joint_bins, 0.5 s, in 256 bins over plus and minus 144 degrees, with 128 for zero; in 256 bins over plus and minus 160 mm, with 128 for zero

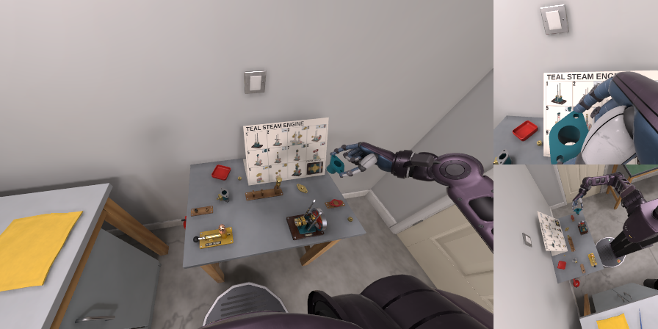R joints -39 62 51 118 109 -52 21, 386 -322 370, 17 75 -63, 99 -12 12, 39, tips 11 5 105, 13 74 106, 5 38 52, -9 36 47, -18 35 43. Torso joints 751. Base. Camera 127 -17 710, 65 -11 -75, -17 -99 0

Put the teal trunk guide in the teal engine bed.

124 127 128 128 122 122 123 74 129 129 127 128 128 128 128 128 128 128 128 128 128 128 128 128 128 128 128
